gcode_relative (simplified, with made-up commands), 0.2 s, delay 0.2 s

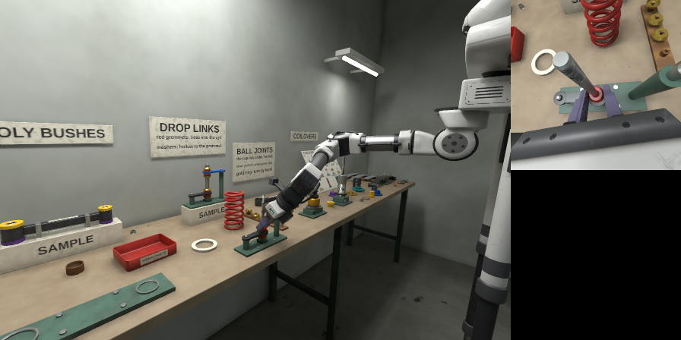R 690 391 808, 64 5 -76, 8 -100 0, 27. Base. Camera 192 983 1119, 67 -73 -15, -74 -68 2

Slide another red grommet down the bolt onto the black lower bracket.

G91 G1 X0.1 Y0.0 Z0.1 A-0.1 B0.4 C0.4 S0.0
